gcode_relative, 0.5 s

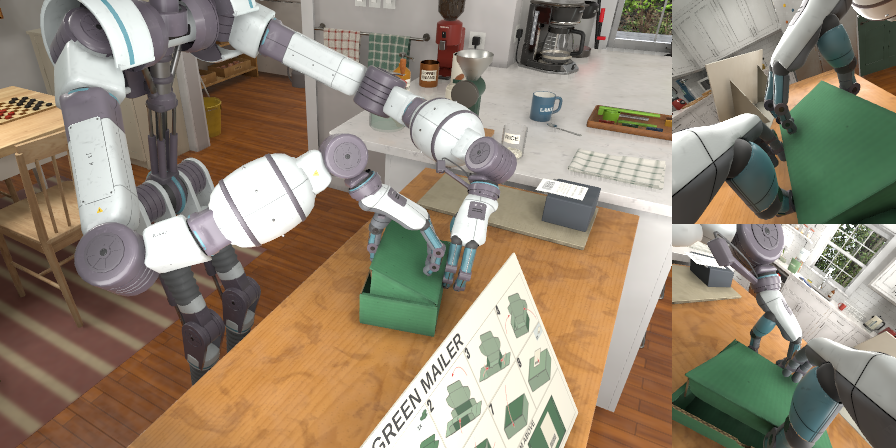R 706 -123 113, 1 0 -100, 98 19 1, 91, tips 21 2 153, 30 114 155, 6 113 155. L 792 -52 59, -13 -16 -98, -29 95 -12, 50, tips 21 -23 153, 29 -93 155, 6 -93 155. Base. Camera 1015 -936 725, -42 74 -52, 88 48 -2

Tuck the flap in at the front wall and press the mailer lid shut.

T1 G91 G1 X-2.2 Y-0.7 Z-3.0 A0.3 B-2.1 C0.0 S74.8
T1 M100 (thumb) -0.1 0.9 0.7
T2 G91 G1 X0.0 Y0.0 Z0.0 A0.0 B0.0 C0.0 S50.1
T2 M100 (thumb) 1.0 0.0 0.0
T2 M100 (index) 0.8 0.9 -0.3
